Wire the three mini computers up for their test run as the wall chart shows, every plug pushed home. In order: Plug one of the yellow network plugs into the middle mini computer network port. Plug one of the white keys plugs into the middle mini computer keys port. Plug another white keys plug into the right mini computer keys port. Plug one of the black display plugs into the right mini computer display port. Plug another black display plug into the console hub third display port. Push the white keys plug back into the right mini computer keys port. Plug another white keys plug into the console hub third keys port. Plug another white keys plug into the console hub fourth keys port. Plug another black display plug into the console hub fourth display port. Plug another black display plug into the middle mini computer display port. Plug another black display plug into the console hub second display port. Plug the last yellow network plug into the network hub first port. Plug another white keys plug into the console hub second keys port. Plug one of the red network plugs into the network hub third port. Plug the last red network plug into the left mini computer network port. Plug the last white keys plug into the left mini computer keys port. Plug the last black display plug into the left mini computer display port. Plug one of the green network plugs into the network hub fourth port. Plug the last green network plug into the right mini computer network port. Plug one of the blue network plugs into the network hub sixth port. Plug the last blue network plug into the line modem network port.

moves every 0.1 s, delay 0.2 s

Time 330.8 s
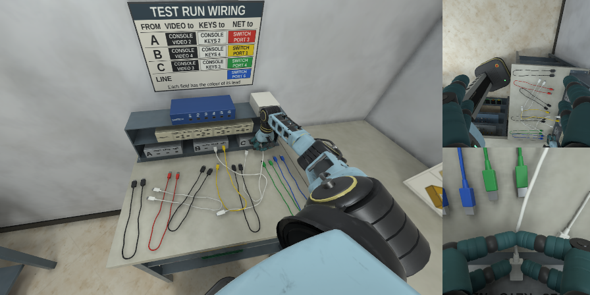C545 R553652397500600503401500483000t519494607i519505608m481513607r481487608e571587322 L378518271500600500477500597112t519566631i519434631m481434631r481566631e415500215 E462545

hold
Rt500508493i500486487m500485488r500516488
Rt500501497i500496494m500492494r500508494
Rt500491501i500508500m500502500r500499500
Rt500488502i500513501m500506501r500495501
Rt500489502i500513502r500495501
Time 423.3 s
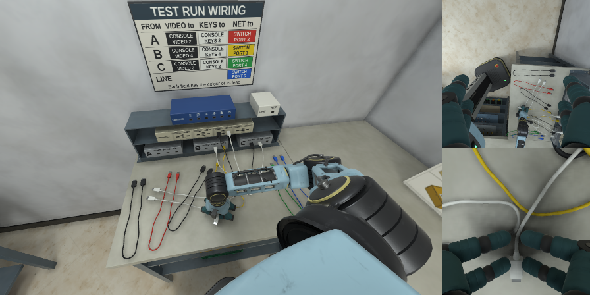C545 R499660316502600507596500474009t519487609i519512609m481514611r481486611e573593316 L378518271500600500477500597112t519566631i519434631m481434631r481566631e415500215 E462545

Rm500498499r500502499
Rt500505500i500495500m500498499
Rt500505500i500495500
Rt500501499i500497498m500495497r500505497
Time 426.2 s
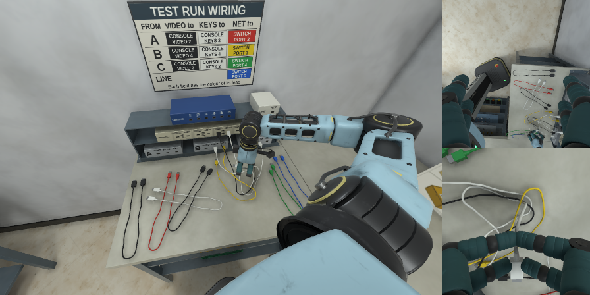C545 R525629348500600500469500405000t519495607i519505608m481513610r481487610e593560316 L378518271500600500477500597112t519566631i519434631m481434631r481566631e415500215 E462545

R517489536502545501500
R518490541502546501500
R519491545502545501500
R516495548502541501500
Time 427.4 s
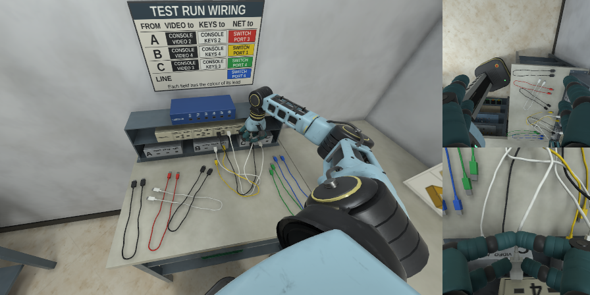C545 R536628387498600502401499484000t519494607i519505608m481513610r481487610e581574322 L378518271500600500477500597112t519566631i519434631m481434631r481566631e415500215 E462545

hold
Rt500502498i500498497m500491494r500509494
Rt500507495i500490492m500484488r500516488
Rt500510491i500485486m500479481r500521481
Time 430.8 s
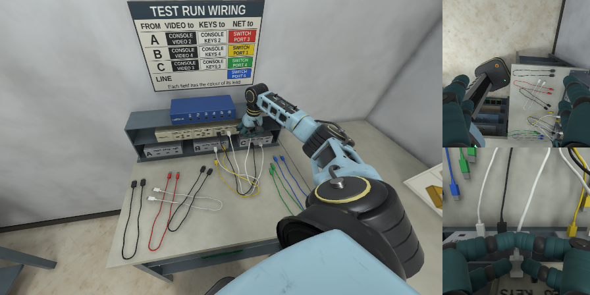C545 R534627394500600503402500482000t519494607i519504606m481513610r481487610e573576326 L378518271500600500477500597112t519566631i519434631m481434631r481566631e415500215 E462545

hold
Rt500505496i500492493m500485488r500515488
Rt500495500i500504500m500496495r500504495
Rt500489502i500513503m500504499r500495499
Rt500489502i500514503m500505499r500494499
Rm500505499
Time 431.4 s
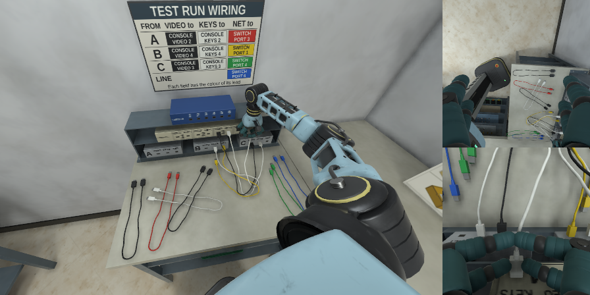C545 R534627394500600503402500482000t519491607i519506606m481514610r481486610e573576326 L378518271500600500477500597112t519566631i519434631m481434631r481566631e415500215 E462545

Rm500503500
Rr500499500
R500498499
R500493498r500501500
R501487494t500501500i500499500
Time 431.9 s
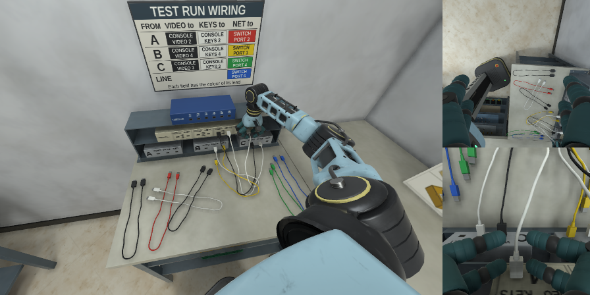C545 R534627394500600503402500482020t519482609i519518609m481519609r481481609e573576326 L378518271500600500477500597112t519566631i519434631m481434631r481566631e415500215 E462545

R503482484t500502498i500497498m500497498r500503498
R503482473t500501500i500499500m500499500r500501500
R496486461499501500500
R484491452497503500500m500500501
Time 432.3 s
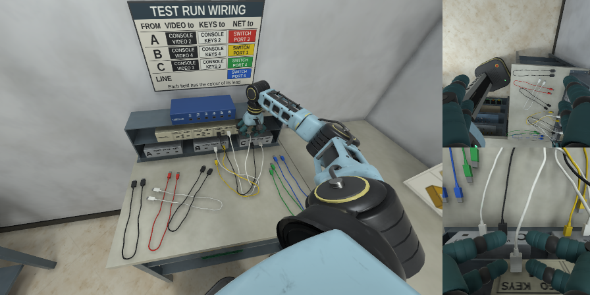C545 R534623391500600503402500482017t519483608i519517609m481518608r481483608e575575325 L378518271500600500477500597112t519566631i519434631m481434631r481566631e415500215 E462545

R469497447494505500500
R456503445491508499500
R448510445489509500500
R446517447489510500500
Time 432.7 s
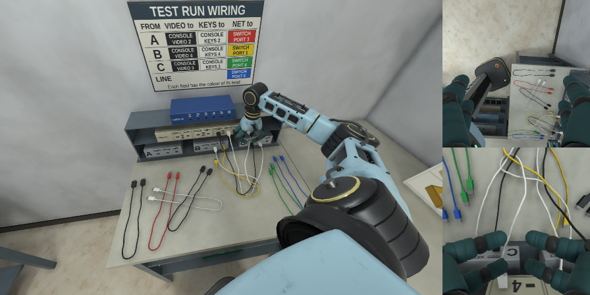C545 R528621376500600500401500486018t519483609i519517609m481517609r481483609e582572322 L378518271500600500477500597112t519566631i519434631m481434631r481566631e415500215 E462545

R450528451491509500500
R456539456493506500500
R467548466
R478553477
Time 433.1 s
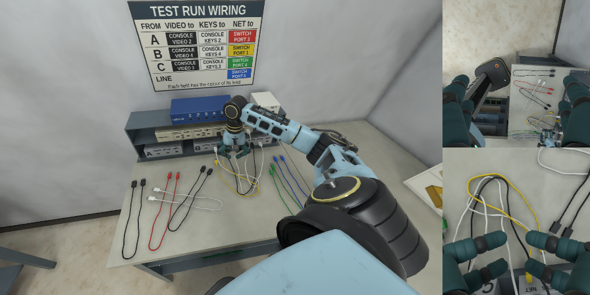C545 R511628358501599489400500497018t519483609i519517609m481517609r481483609e576580323 L378518271500600500477500597112t519566631i519434631m481434631r481566631e415500215 E462545

R487550486499501501500
R493544491
R496534495
R498525497
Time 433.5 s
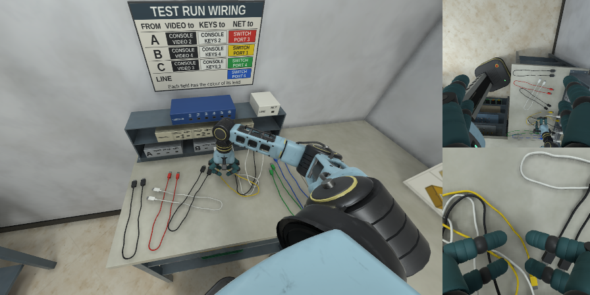C545 R503645351500599486400500499018t519483609i519517609m481517609r481483609e570589321 L378518271500600500477500597112t519566631i519434631m481434631r481566631e415500215 E462545

R498515498
R500507498
hold
hold
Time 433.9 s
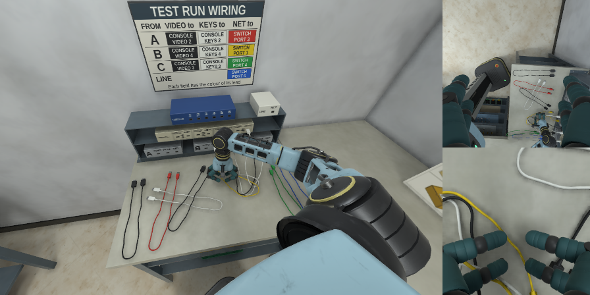C545 R502654350500599486400500499018t519483609i519517609m481517609r481483609e568592319 L378518271500600500477500597112t519566631i519434631m481434631r481566631e415500215 E462545

hold
R500505500i500499500
R500511501t500502498i500497498m500497498r500503498
R500516500t500501500i500499500m500499500r500501500
R500518500t500502499i500497498m500496498r500504498
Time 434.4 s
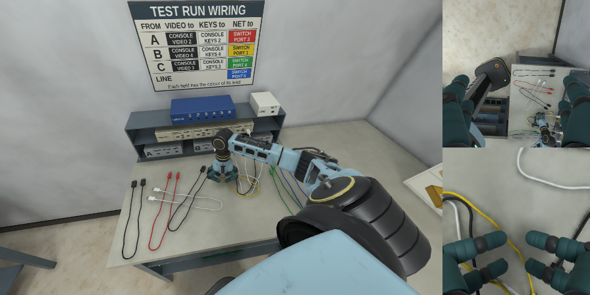C545 R502654350500599486400500499018t519483609i519517609m481517609r481483609e568592319 L378518271500600500477500597112t519566631i519434631m481434631r481566631e415500215 E462545

R500515499501500500500t500504498i500494497m500494497r500506497
R500512499t500500501i500500501m500501501r500499501
R500509499m500502502r500498502
R500507499
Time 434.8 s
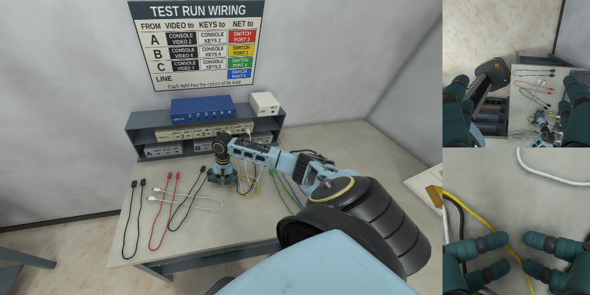C545 R502660350500599486400500499012t519486608i519514607m481514607r481486607e567594318 L378518271500600500477500597112t519566631i519434631m481434631r481566631e415500215 E462545

Rm500501501r500499501
hold
hold
Rt500505500i500495500m500496501r500504501
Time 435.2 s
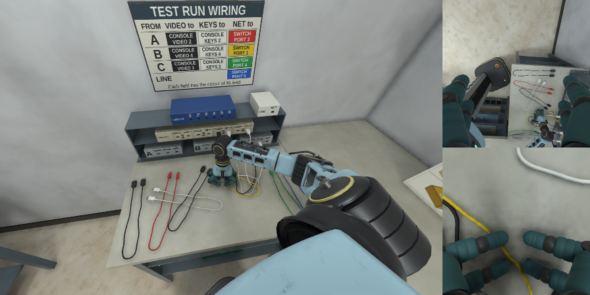C545 R502663350500599486400500499014t519485609i519515609m481515608r481485608e566595318 L378518271500600500477500597112t519566631i519434631m481434631r481566631e415500215 E462545

hold
Rt500505500i500495500m500496501r500504501
R501501499t500505500i500495500m500496501r500504501
Rt500505500i500495500m500496501r500504501
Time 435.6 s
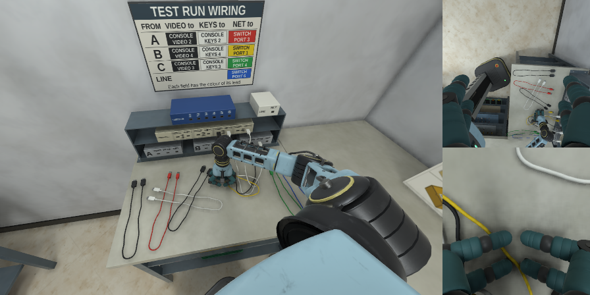C545 R502663350500599487400500499006t519489609i519511609m481512608r481488608e566595318 L378518271500600500477500597112t519566631i519434631m481434631r481566631e415500215 E462545

Rt500505500i500495500m500496501r500504501
Rt500505500i500495500m500496501r500504501
Rt500506499i500495499m500495500r500505500
Ri500494499m500495500r500505500
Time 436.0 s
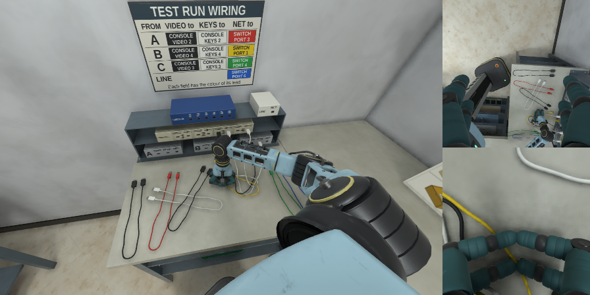C545 R502663351500599487400500499000t519494610i519507610m481507609r481492609e566595318 L378518271500600500477500597112t519566631i519434631m481434631r481566631e415500215 E462545

Ri500493498m500495500r500505500
Rm500495500r500505500
Rm500494499r500506499
Rt500503497i500495496m500496498r500504498
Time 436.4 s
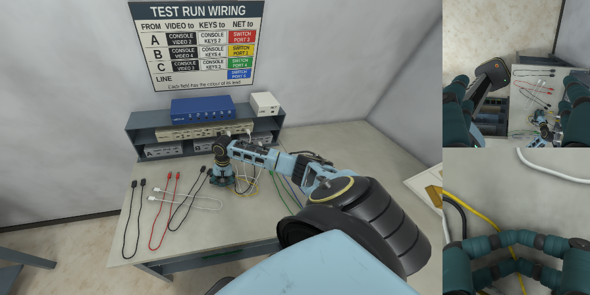C545 R502662351500599487400500499000t519495612i519507612m481506610r481493610e566595318 L378518271500600500477500597112t519566631i519434631m481434631r481566631e415500216 E462545

Rt500506495i500492493m500494495r500506495
Rt500509492i500487489m500489491r500511491
Rt500512489i500482484m500485486r500516486
Rt500512489i500482483m500484486r500516486
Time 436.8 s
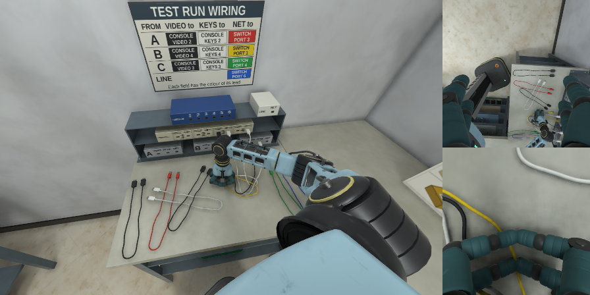C545 R502662351500599487400500499000t519495611i519506612m481505610r481494610e566595318 L378518271500600500477500597112t519566631i519434631m481434631r481566631e415500216 E462545

hold
Rt500512490
hold
R500502497
R500504494499500500500
R499505488498500500500
R498505482
R498504475m500485487
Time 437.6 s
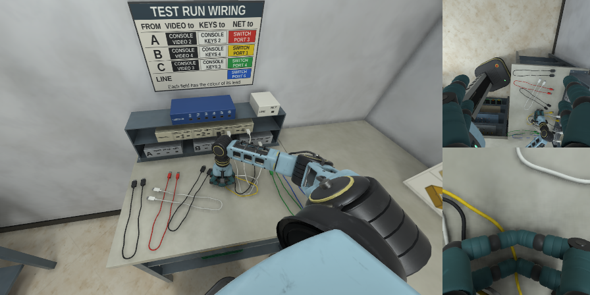C545 R502663350500599487400500500000t519496610i519506611m481505609r481494609e566595318 L378518271500600500477500597112t519566631i519434631m481434631r481566631e415500215 E462545

R497504469
R496504466
R496504467
R496503471
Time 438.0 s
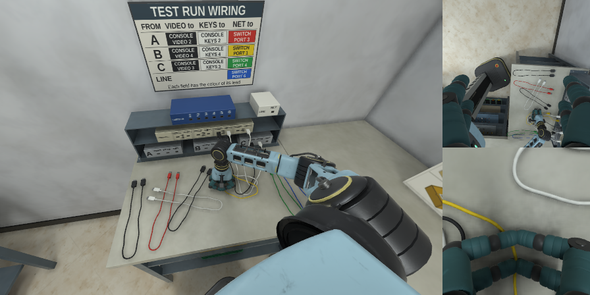C545 R501663344500599487400500500000t519496610i519506611m481505609r481494609e568595317 L378518271500600500477500597112t519566631i519434631m481434631r481566631e415500215 E462545

R497503476
R498503482
R499503488
hold
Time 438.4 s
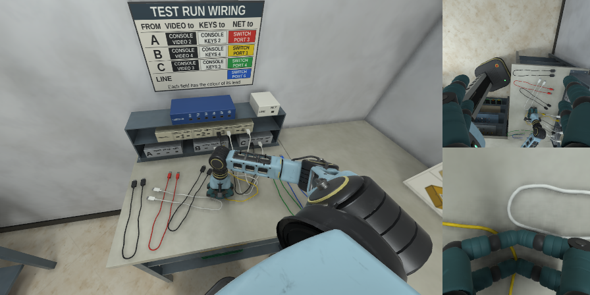C545 R500663335500599487400500500000t519496610i519506611m481505609r481494609e570596315 L378518271500600500477500597112t519566631i519434631m481434631r481566631e415500215 E462545

hold
hold
hold
hold
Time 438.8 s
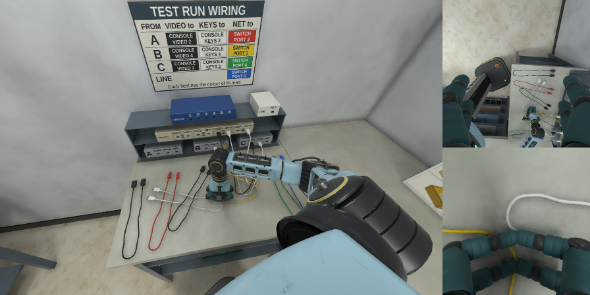C545 R499663332500599486400500500000t519496610i519506611m481505609r481494609e571597314 L378518271500600500477500597112t519566631i519434631m481434631r481566631e415500215 E462545

hold
R501503497
hold
hold
hold
hold
R500500499500500500500
hold
hold
hold
R500499499500500500500
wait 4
Rt500510491i500484485m500487488r500514488
Rt500501495i500495492m500496494r500504494
Rt500490498i500508497m500509499r500491499
Rt500487499i500514499m500515500r500486500
Rt500489501m500514501r500487501
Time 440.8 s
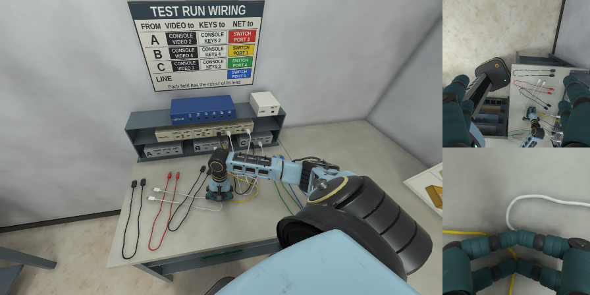C545 R499662332500599486400500499000t519495609i519506610m481505609r481494609e571597314 L378518271500600500477500597112t519566631i519434631m481434631r481566631e415500215 E462545

Rt500492501i500509501
hold
Rm500501500
hold
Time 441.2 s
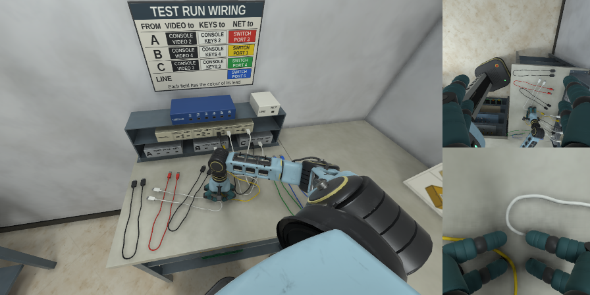C545 R499662332500599486400500500020t519482609i519518609m481519609r481481609e571597314 L378518271500600500477500597112t519566631i519434631m481434631r481566631e415500215 E462545

hold
R501501499
R501503497499500500500
R501502496
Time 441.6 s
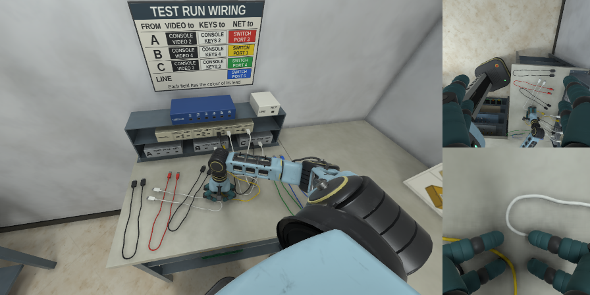C545 R499662332500599486400500500024t519480609i519520609m481520609r481480609e571597314 L378518271500600500477500597112t519566631i519434631m481434631r481566631e415500215 E462545

R501496496
R501490497m500501501r500499501
R501483499
R501481499
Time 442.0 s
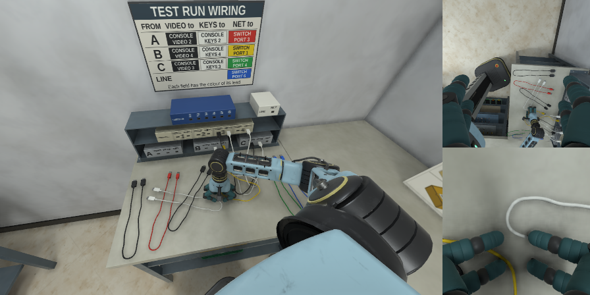C545 R499662332500599486400500499024t519480609i519520609m481520608r481480608e571597314 L378518271500600500477500597112t519566631i519434631m481434631r481566631e415500215 E462545

R500483499
R500487499
hold
hold
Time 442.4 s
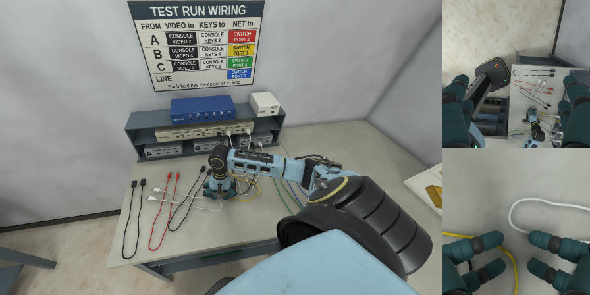C545 R500657331500599486400500500024t519480609i519520609m481520609r481480609e572595315 L378518271500600500477500597112t519566631i519434631m481434631r481566631e415500215 E462545

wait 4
R501500499
hold
hold
hold
R501493500t500497500i500503500m500503500r500497500
